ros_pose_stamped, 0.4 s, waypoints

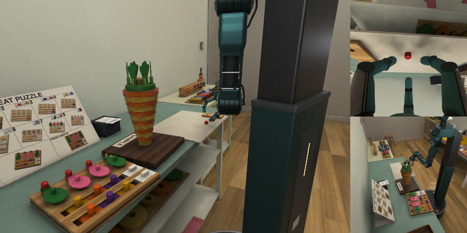R 399 -285 823, 57 25 -79, 1 95 31, 61, tips 0 -40 152, 34 20 152, -33 19 152. Base. Camera -342 603 1185, 72 -62 -30, -66 -75 -3
pose: {position: {x: 0.3991, y: -0.2851, z: 0.8233}, orientation: {x: 0.048, y: 0.944, z: 0.147, w: 0.292}}
gripper: {position: 0.0615}
thumb: {thumb_x: 0.0000, thumb_y: -0.0396, thumb_z: 0.1525}
index: {index_x: 0.0339, index_y: 0.0196, index_z: 0.1525}
middle: {middle_x: -0.0332, middle_y: 0.0192, middle_z: 0.1523}
base: {forward: 0.0000, left: 0.0000, turn_left: 0.000}

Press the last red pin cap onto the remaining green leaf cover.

pose: {position: {x: 0.4159, y: -0.2787, z: 0.8232}, orientation: {x: 0.052, y: 0.995, z: 0.038, w: 0.070}}
gripper: {position: 0.0631}
thumb: {thumb_x: 0.0000, thumb_y: -0.0398, thumb_z: 0.1526}
index: {index_x: 0.0347, index_y: 0.0203, index_z: 0.1524}
middle: {middle_x: -0.0347, middle_y: 0.0198, middle_z: 0.1519}
